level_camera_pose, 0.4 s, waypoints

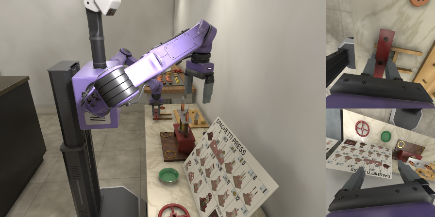R 127 261 700, 0 100 0, -51 0 86, 94. L -42 641 1327, 0 100 0, 100 0 5, 30. Base. Camera 673, 1 41 91, 100 -1 0
R532565425500600500449500586094 L489660582500600500600500505030 B500500500

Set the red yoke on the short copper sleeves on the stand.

L499627561500600500600500506000
